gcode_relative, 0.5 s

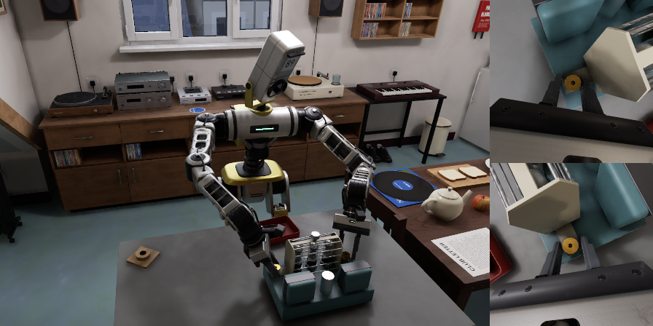R 637 -100 78, 11 49 -87, 98 -21 0, 33. L 625 138 76, 43 -26 -87, -53 -85 -1, 32. Base. Camera 1403 -371 856, -86 20 -47, 21 98 1

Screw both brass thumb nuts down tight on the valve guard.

T1 G91 G1 X-1.7 Y0.3 Z0.3 A0.3 B0.3 C-15.0 S0.1
T2 G91 G1 X0.7 Y0.1 Z-0.2 A-0.3 B0.2 C-14.9 S0.3
